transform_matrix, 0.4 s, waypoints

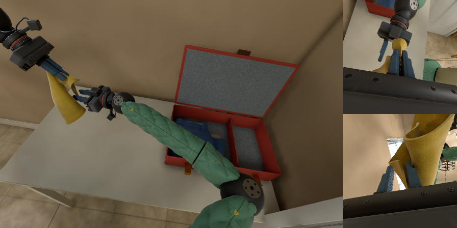R 716 151 308, -1 98 -17, -100 -2 0, 28. L 684 146 429, 12 -66 -74, -98 -18 1, 5. Base. Camera 357 -303 799, 64 10 -76, 30 -95 12
right matrix: 0.006 -1.000 -0.015 0.716 -0.172 -0.016 0.985 0.151 -0.985 -0.003 -0.172 0.308; gripper: 0.028
left matrix: 0.135 -0.984 0.116 0.684 -0.729 -0.178 -0.662 0.146 0.672 0.005 -0.741 0.429; gripper: 0.005
base: 0.000 0.000 0.000

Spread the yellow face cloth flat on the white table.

right matrix: 0.005 -1.000 -0.013 0.715 -0.172 -0.014 0.985 0.170 -0.985 -0.003 -0.172 0.306
left matrix: 0.133 -0.985 0.114 0.684 -0.729 -0.175 -0.662 0.145 0.672 0.005 -0.741 0.429; gripper: 0.003
